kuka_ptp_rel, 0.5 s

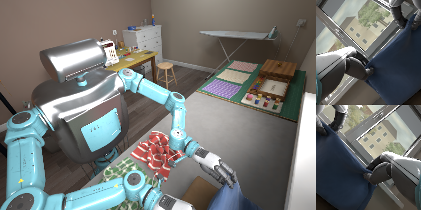R joints 89 24 -89 85 -14 -57 90, 748 -75 948, 77 1 -63, 62 13 77, 2, tips 17 43 122, 20 60 125, 5 60 125. L joints 76 26 -72 88 -18 -55 77, 745 103 948, 77 2 -63, -63 11 -77, 4, tips 19 -42 121, 20 -62 126, 3 -60 125. Torso joints 203. Base. Camera 766 -214 1461, -56 59 -58, 75 65 -7

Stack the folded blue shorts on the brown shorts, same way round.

R: PTP_REL {A1 -2.07, A2 2.48, A3 -1.47, A4 7.04, A5 2.75, A6 -4.50, A7 -0.57}
R: GRIP(0.0)
L: PTP_REL {A1 -2.74, A2 2.65, A3 -1.90, A4 7.03, A5 2.23, A6 -5.17, A7 -0.43}
L: GRIP(0.0)
L: SET_thumb({thumb_x 0.2, thumb_y -0.9, thumb_z -0.4})
